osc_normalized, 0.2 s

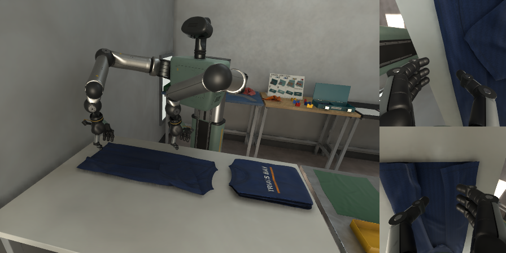R 518 -268 90, -20 -9 -98, -88 -42 22, 55, tips 0 -37 145, 23 35 147, 0 36 147, -23 35 146. L 256 48 103, -34 -2 -94, 94 5 -34, 55, tips 0 37 145, 23 -35 147, 0 -35 147, -23 -35 146. Base. Camera 1049 646 645, -75 -52 -41, -59 81 6

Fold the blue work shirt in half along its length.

[0.049, 0.133, -0.002, 0.000, 0.003, 0.049, 0.12, 0.000, 0.000, 0.000, 0.000, 0.000, 0.000, 0.000, 0.000, 0.000, 0.000, 0.000, 0.000, -0.003, 0.001, 0.001, 0.000, 0.000, 0.000, 0.13, 0.000, 0.000, 0.000, 0.000, 0.000, 0.000, 0.000, 0.000, 0.000, 0.000, 0.000, 0.000, 0.005, -0.017, -0.059]
